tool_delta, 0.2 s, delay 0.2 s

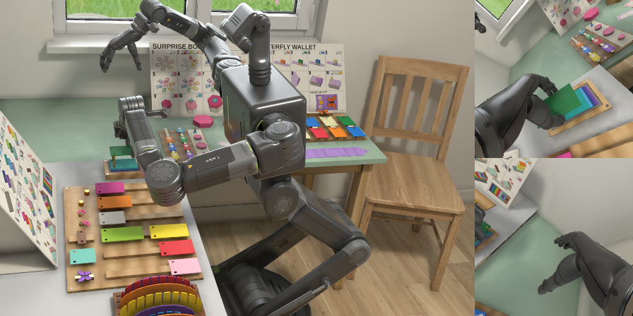R -309 805 1928, 0 100 0, -94 0 -33, 96, tips 15 -12 123, 21 106 124, 4 106 125, -13 107 122, -28 104 102. L -239 981 1698, 0 100 1, 26 1 -97, 52, tips 15 -12 125, 24 -79 125, 6 -79 126, -10 -43 56, -22 -41 51. Base. Camera 1060, 5 50 86, 99 -10 0

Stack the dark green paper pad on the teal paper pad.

R500500500500500500500 L500499503501499500485t502470494i499514498m500515496r500500500l500500500 B500500500
